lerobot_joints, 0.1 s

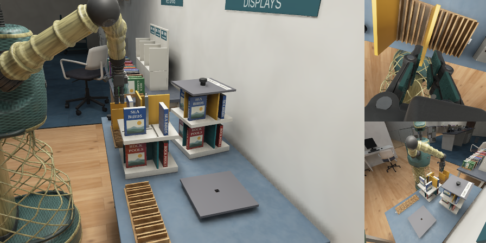R joints 128 32 49 127 -72 -58 85, 559 -74 217, -1 0 -100, -11 -99 0, 21. Torso joints 603. Base. Camera 275 -1562 725, 38 84 -39, 92 -40 4
{"j1.pos": 128.0, "j2.pos": 31.6, "j3.pos": 49.2, "j4.pos": 127.0, "j5.pos": -72.0, "j6.pos": -58.1, "j7.pos": 84.6, "grip.pos": 18, "t1.pos": 603.4, "forward.pos": 0.0, "left.pos": 0.0, "turn_left.pos": 0.0}

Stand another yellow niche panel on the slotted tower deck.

{"j1.pos": 126.6, "j2.pos": 31.0, "j3.pos": 48.1, "j4.pos": 127.3, "j5.pos": -74.8, "j6.pos": -56.1, "j7.pos": 85.9, "grip.pos": 18, "t1.pos": 603.6, "forward.pos": 0.1, "left.pos": -0.1, "turn_left.pos": 0.0}
